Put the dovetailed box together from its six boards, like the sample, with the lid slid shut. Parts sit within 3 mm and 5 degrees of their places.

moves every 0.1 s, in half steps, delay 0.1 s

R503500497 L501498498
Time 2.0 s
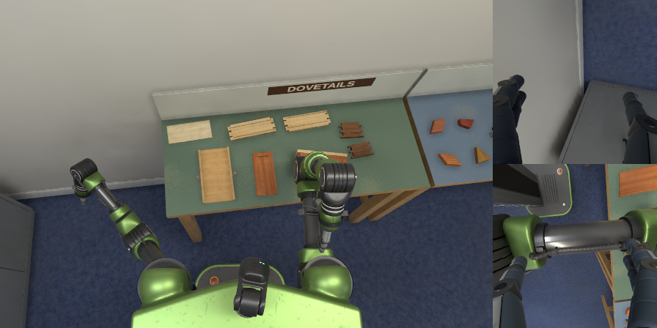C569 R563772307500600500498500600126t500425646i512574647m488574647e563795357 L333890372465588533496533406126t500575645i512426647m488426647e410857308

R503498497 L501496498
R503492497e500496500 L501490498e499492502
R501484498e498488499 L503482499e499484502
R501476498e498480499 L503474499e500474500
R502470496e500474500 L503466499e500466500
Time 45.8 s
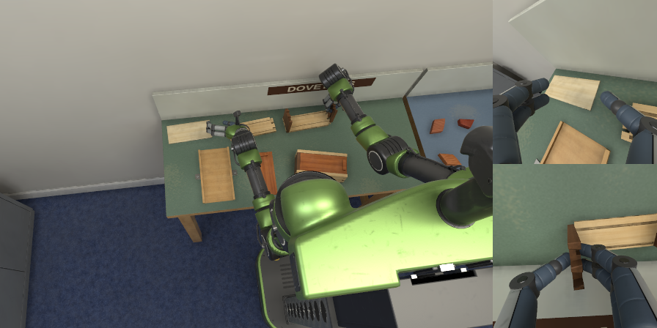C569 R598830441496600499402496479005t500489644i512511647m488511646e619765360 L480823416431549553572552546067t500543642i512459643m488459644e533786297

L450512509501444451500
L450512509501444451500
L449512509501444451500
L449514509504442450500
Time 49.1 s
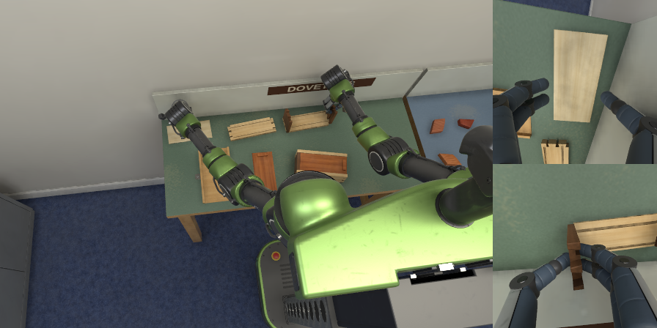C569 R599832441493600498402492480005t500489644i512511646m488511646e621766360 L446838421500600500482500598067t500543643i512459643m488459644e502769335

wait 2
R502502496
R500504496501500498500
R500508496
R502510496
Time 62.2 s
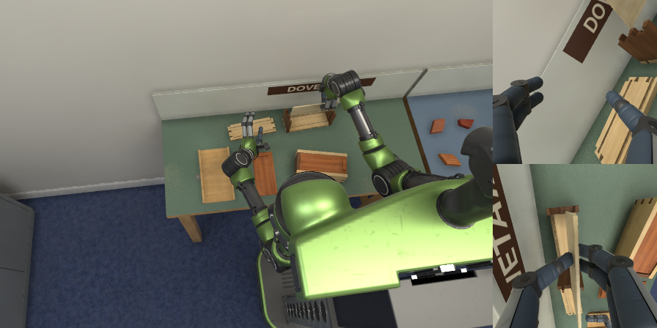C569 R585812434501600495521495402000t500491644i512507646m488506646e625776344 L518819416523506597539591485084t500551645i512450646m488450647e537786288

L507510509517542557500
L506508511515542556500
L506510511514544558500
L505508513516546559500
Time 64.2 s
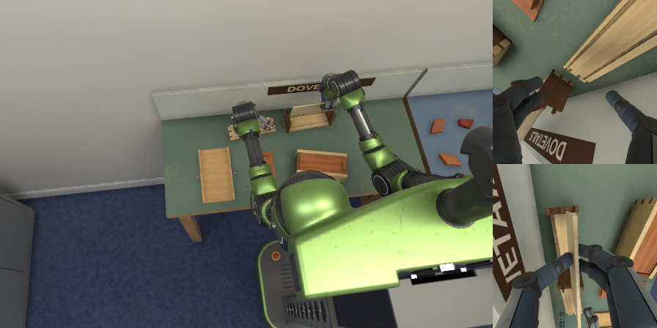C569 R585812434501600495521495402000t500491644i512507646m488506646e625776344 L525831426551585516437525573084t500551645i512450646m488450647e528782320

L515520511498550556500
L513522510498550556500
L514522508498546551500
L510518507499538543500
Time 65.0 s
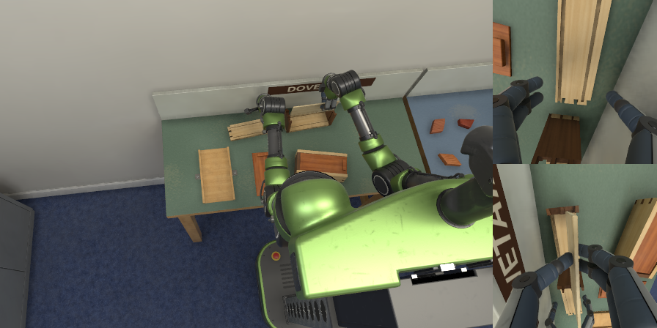C569 R585812434501600495521495402000t500491644i512507646m488506646e625776344 L527838429500600500475500597084t500551645i512450646m488450647e534780326

hold
hold
Rt500526485m500475486
R501500498
R499500497
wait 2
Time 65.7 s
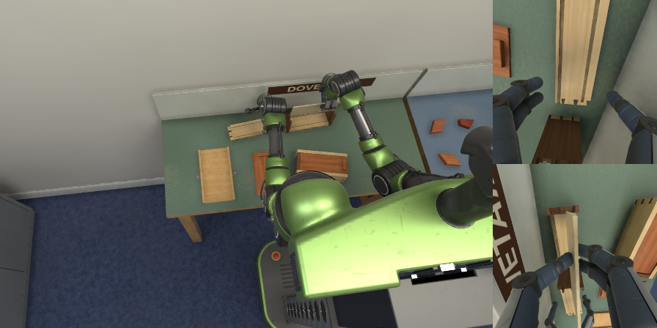C569 R585812434501600495521495402000t500491644i512507646m488506646e625776344 L527838430500600500476500597084t500551645i512450646m488450647e534780326

hold
R510484496497502501500 L507490490501494498500
R523466492492504503500 L514480478500484496500t500496500i500505500m500504500
R541442489485506509500 L528464460501466492500t500488500i500512500m500512500
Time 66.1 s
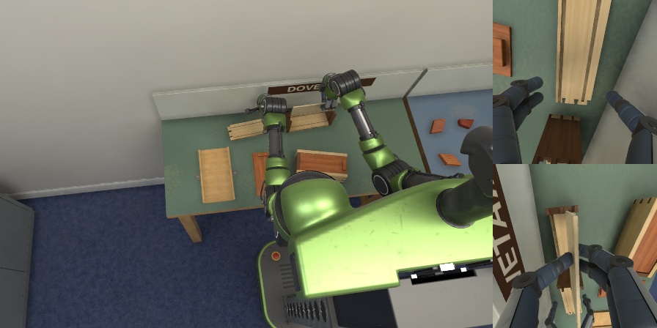C569 R586811434501600494520494402000t500491644i512507646m488506646e625776344 L527838429500600500474500596084t500551645i512450646m488450647e534780325

R558428486479508513500 L538456447500452489500t500488500i500513500
R573422481473512517500 L543454444500444489500t500488500i500512500m500512500
R585428479469514517500 L542460453502440490500t500488500i500512500m500512500
R587442478466514518500 L543464464504436491500t500488500i500512500m500512500
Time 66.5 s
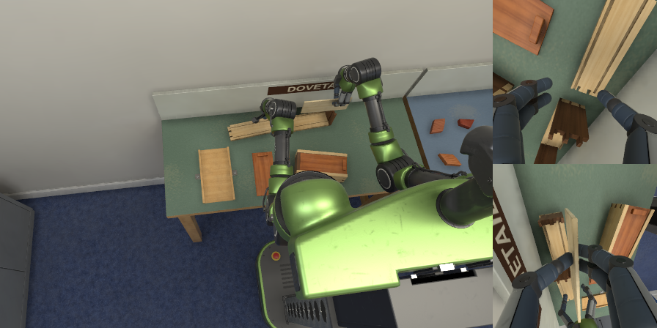C569 R596799431491598481515482403000t500491644i512507646m488506646e629775348 L534830420506600502447502585057t500538646i512464646m488463647e536782319

R587460478466512518500 L541470474506434492500t500492500i500507500m500508500
R571478482471510516500 L540472487508434492500t500494499i500504499m500505499
R554492486480508511500 L536476496509436495500t500497500i500503500m500503500
R528498490489504506500 L537478509512434497500t500495499i500504500m500504499
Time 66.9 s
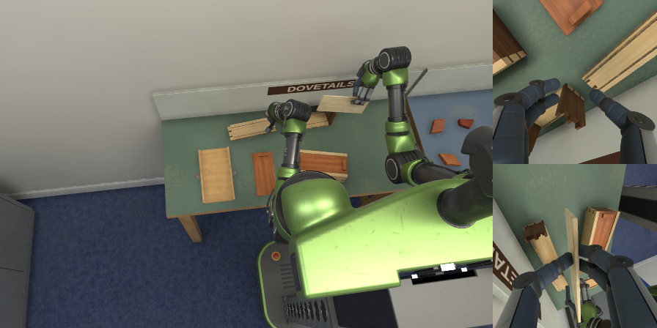C569 R610792427479591464511466407000t500491644i512507646m488506646e636773353 L541825416509599509418502557038t500528645i512473646m488472646e538783316

L536482517514432497500t500489497i500509498m500509498
R502498496 L533486529516432498500t500498500i500501500m500502500
L531492539518436499500t500493498i500505499m500506499
L530498552520438500500t500505502i500497501m500498501
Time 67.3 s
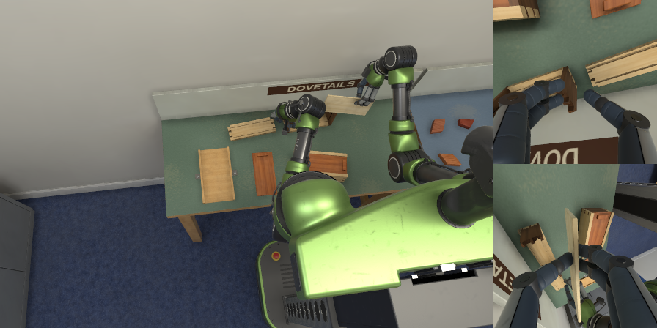C569 R612792426477589461511463408000t500491644i512507646m488506646e638773354 L547822419506598520403501524025t500520644i512478645m488478645e542781321

L529504556519440501500i500498501
L521506548517450501500
Rt500525486i500474484m500474485 L514506534513466501500
L506504516506482500500
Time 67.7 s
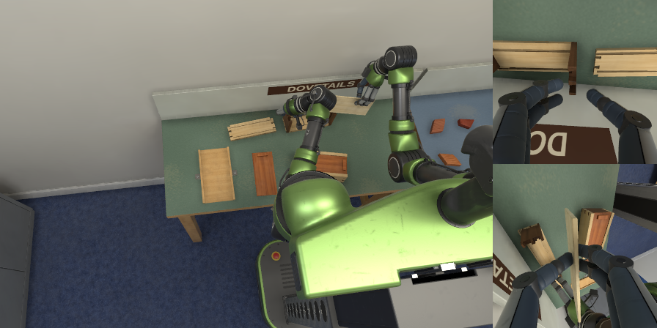C569 R612792426477589461511463408000t500491644i512507646m488506646e638773354 L552823429496595531401500488030t500524645i512476646m488477646e547777331

L502500505
hold
hold
hold
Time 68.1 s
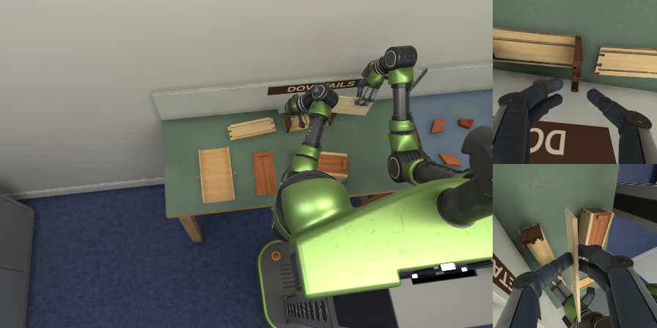C569 R612792426477589461511463408000t500491644i512507646m488506646e638773354 L553823432493594533402500480031t500525646i512476646m488476646e548775334

L499510497
L499522497
L497536497
L496542498503500499500
L497546497
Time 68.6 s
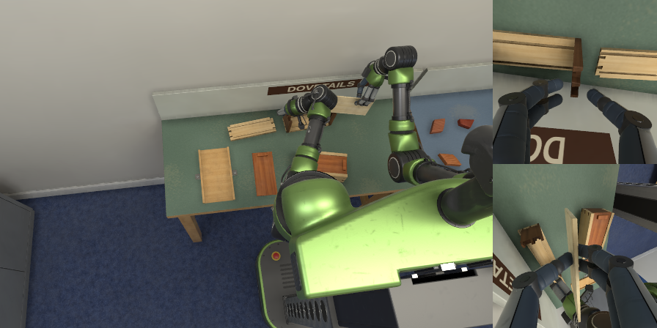C569 R612792426477589461511463408000t500491644i512507646m488506646e638773354 L552827432493594533402500480031t500525646i512476646m488476646e548775334

L499544497t500496500i500504500m500504500
L499532497t500495500i500505500
L501518498t500495500m500504500
Lt500495500i500505500m500504500
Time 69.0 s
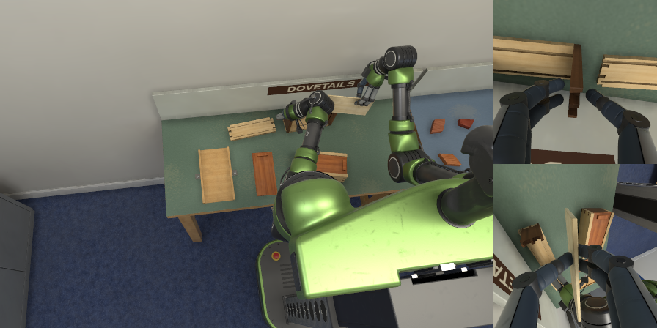C569 R612792426477589461511463408000t500491644i512507646m488506646e638773354 L552835432493594534402500480026t500522646i512479647m488479646e548775334

Lt500495500i500505500m500504500
L499498497t500495500i500505500m500504500
Lt500495500i500505500m500504500
Lt500495500i500505500m500504500
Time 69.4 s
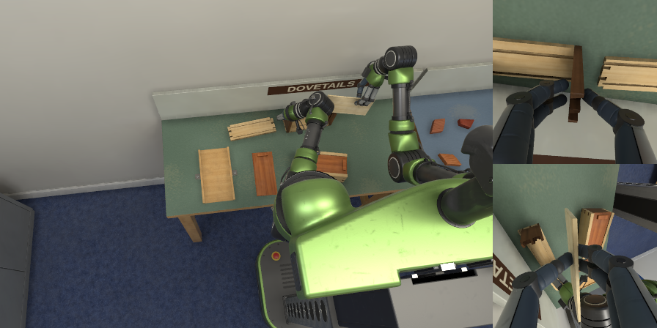C569 R612792426477589461511463408000t500491644i512507646m488506646e638773354 L552836432493594534402500480015t500517646i512484647m488483646e548775334

Lt500495500i500505500m500504500
Lt500499500i500501500m500504500
Lm500505500
Lt500494498i500505498m500503499
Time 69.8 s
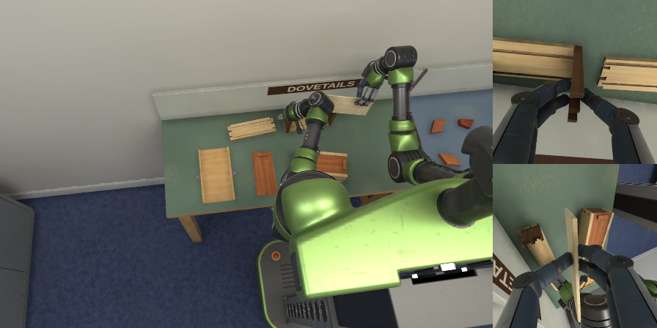C569 R612792426477589461511463408000t500491644i512507646m488506646e638773354 L552836432493594534402500480009t500513646i512487647m488487647e548775334

Lt500489496i500508497m500505498
L497500497t500485493i500511496m500508496
hold
Lt500487494i500512496m500510496
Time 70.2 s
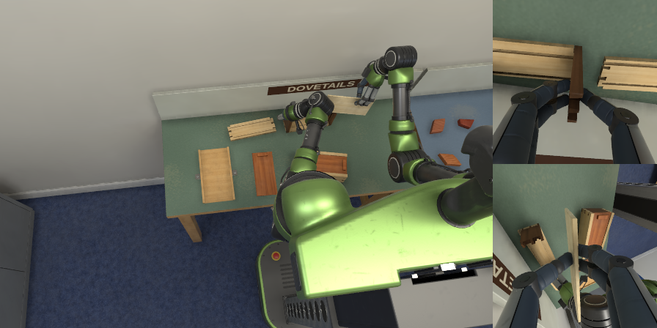C569 R612792426477589461511463408000t500491644i512507646m488506646e638773354 L552836432493594534402500480007t500512645i512487647m488487647e548775334

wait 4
L499500497
hold
Rt500525487m500474484
hold
hold
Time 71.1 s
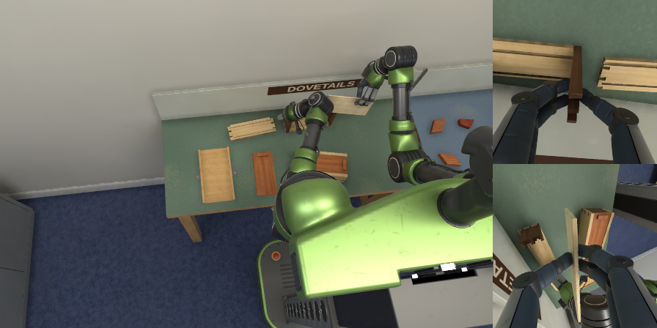C569 R612792426477589461511463408000t500491645i512507646m488506646e638773354 L552836432493594534402500480006t500511645i512488647m488487646e548776333

hold
Lt500491496i500509496m500508497
Lt500497499i500503499m500503499
Lt500501500i500499500m500499500
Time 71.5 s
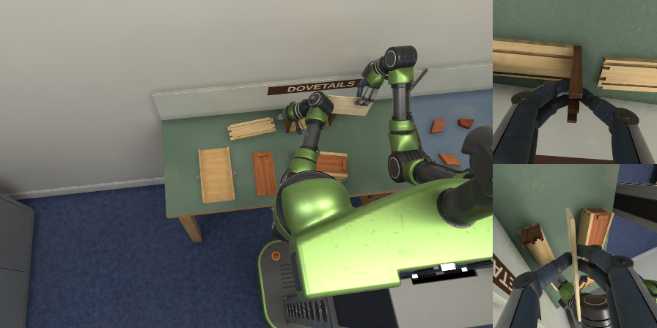C569 R612792426477589461511463408000t500490645i512506645m488506646e638773354 L552836432493594534402500480007t500511645i512488647m488487646e548776333

Lt500502500i500498500m500498500
Lt500503500i500496500m500496500
Lt500504500i500496500m500495500
Lt500511500i500490500m500490500
